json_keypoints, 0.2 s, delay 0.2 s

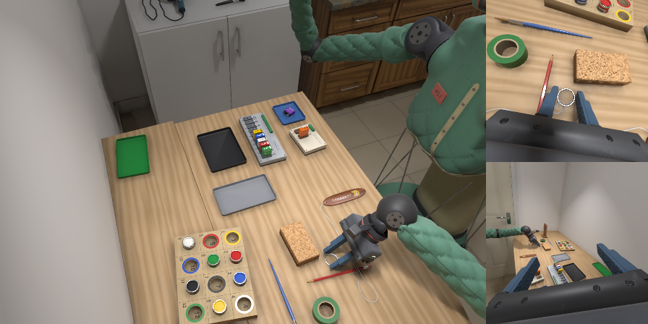R 565 -406 1226, 49 87 -7, 81 -43 41, 110. L 686 326 856, 62 -5 -79, -8 -100 0, 34. Camera 1027 702 1758, -18 -63 -75, -96 29 -1
{"right": {"points": [505.9, -509.7, 1234.4, 512.7, -377.9, 1199.5, 617.6, -433.4, 1252.5]}, "left": {"points": [611.8, 331.5, 950.0, 683.6, 298.9, 855.6, 687.7, 352.9, 855.6]}}

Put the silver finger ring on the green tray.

{"right": {"points": [506.6, -508.3, 1234.6, 513.4, -376.5, 1199.6, 618.3, -432.0, 1252.7]}, "left": {"points": [614.5, 331.7, 963.1, 685.7, 302.5, 867.9, 689.3, 350.4, 868.0]}}
